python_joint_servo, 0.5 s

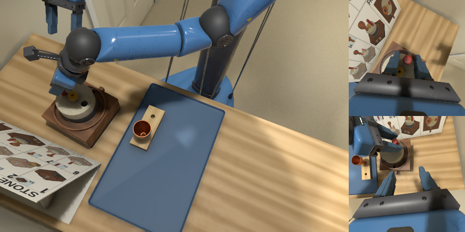R joints 20 -7 135 19 -99 153, 449 -277 245, 54 14 -83, 26 -97 0, 60. L joints -37 30 73 15 -72 154, 565 -216 183, 26 -50 -83, -89 -46 0, 40. Torso joints 792. Base. Camera 703 234 805, -36 -19 -91, -56 82 5
right.servo_j([0.356, -0.122, 2.364, 0.332, -1.725, 2.666])
right.gripper.move(0.060)
left.servo_j([-0.644, 0.531, 1.268, 0.258, -1.255, 2.682])
left.gripper.move(0.040)
torso.move(0.792)
base.move(0.000, 0.000, 0.000)

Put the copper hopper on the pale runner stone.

right.servo_j([0.266, -0.128, 2.332, 0.318, -1.700, 2.667])
right.gripper.move(0.063)
left.servo_j([-0.548, 0.389, 1.655, 0.245, -1.491, 2.744])
